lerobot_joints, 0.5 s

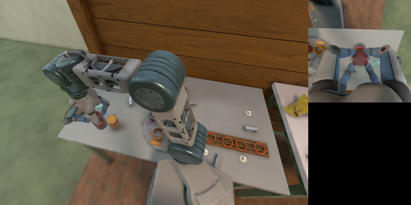R joints -40 -42 17 92 0 71 36, 242 497 225, 0 0 -100, 69 72 0, 48, tips 0 -32 157, 33 0 157, 0 35 157, -33 0 157. Torso joints 595. Base. Camera 10 180 756, 56 13 -82, 23 -97 0
{"j1.pos": -40.4, "j2.pos": -41.6, "j3.pos": 16.8, "j4.pos": 92.4, "j5.pos": 0.0, "j6.pos": 70.5, "j7.pos": 35.5, "grip.pos": 30, "thumb_x.pos": 0.0, "thumb_y.pos": -31.6, "thumb_z.pos": 156.6, "index_x.pos": 33.5, "index_y.pos": 0.0, "index_z.pos": 157.2, "middle_x.pos": 0.0, "middle_y.pos": 35.1, "middle_z.pos": 157.0, "ring_x.pos": -33.3, "ring_y.pos": 0.0, "ring_z.pos": 156.7, "t1.pos": 595.1, "forward.pos": 0.0, "left.pos": 0.0, "turn_left.pos": 0.0}

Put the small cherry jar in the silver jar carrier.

{"j1.pos": -29.9, "j2.pos": -48.8, "j3.pos": -1.6, "j4.pos": 118.5, "j5.pos": -0.2, "j6.pos": 63.2, "j7.pos": 42.4, "grip.pos": 21, "thumb_x.pos": 0.0, "thumb_y.pos": -17.7, "thumb_z.pos": 151.1, "index_x.pos": 11.0, "index_y.pos": 0.0, "index_z.pos": 147.5, "middle_x.pos": 0.0, "middle_y.pos": 13.6, "middle_z.pos": 148.4, "ring_x.pos": -11.5, "ring_y.pos": 0.0, "ring_z.pos": 147.6, "t1.pos": 595.2, "forward.pos": 0.0, "left.pos": 0.0, "turn_left.pos": 0.0}
